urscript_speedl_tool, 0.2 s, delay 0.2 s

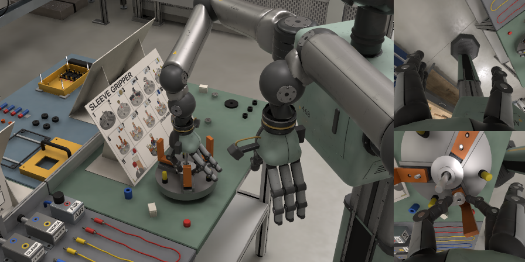R -38 1017 1209, 4 100 0, 94 -4 -34, 23, tips 0 -22 144, 23 95 136, 0 19 146, -23 97 134. L 139 679 751, 0 100 0, -34 0 94, 126, tips 0 76 145, 23 -74 147, 0 -74 147, -23 -74 147. Base. Camera 1119, 0 59 81, 100 1 0

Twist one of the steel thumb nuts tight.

speedl(in_tool([0.002, 0.002, -0.001, 0.01, 0.06, -1.74]), a=5) # right
rq_move(200) # right
set_thumb([0.000, 0.032, 0.005]) # right
set_index([0.000, 0.020, -0.020]) # right
set_middle([0.000, -0.014, 0.003]) # right
set_ring([0.000, 0.009, -0.011]) # right
speedl(in_tool([0.000, 0.000, 0.000, 0.00, 0.00, 0.00]), a=5) # left
rq_move(0) # left
set_thumb([0.000, 0.000, 0.000]) # left
set_index([0.000, 0.000, 0.000]) # left
set_middle([0.000, 0.000, 0.000]) # left
set_ring([0.000, 0.000, 0.000]) # left
set_base([0.000, 0.000, 0.00])
